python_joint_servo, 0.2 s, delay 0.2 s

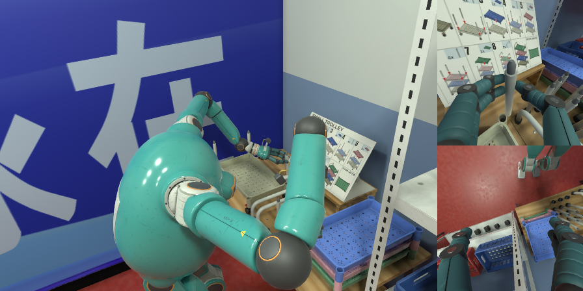R joints 93 90 -38 125 119 -108 -25, 342 -277 1100, 0 0 -100, 0 100 0, 126, tips 0 -75 146, 12 74 147, -12 74 147. L joints 51 94 -85 104 -87 -34 -98, 511 414 821, 88 -34 -34, -35 -94 2, 13, tips 0 16 144, 12 -14 146, -12 -14 146. Torso joints 442. Base. Camera 87 -877 1660, 7 88 -48, 99 -13 -10
right.servo_j([1.618, 1.576, -0.659, 2.187, 2.075, -1.892, -0.432])
right.gripper.move(0.126)
right.move_thumb(0.000, -0.075, 0.146)
right.move_index(0.012, 0.074, 0.147)
right.move_middle(-0.012, 0.074, 0.147)
left.servo_j([0.885, 1.639, -1.476, 1.815, -1.514, -0.597, -1.706])
left.gripper.move(0.013)
left.move_thumb(0.000, 0.016, 0.144)
left.move_index(0.012, -0.014, 0.146)
left.move_middle(-0.012, -0.014, 0.146)
torso.move(0.442)
base.move(0.000, 0.000, 0.000)

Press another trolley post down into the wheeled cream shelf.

left.servo_j([0.894, 1.645, -1.477, 1.796, -1.527, -0.550, -1.692])
left.gripper.move(0.000)
left.move_thumb(0.000, 0.006, 0.141)
left.move_index(0.012, -0.008, 0.144)
left.move_middle(-0.012, -0.007, 0.143)
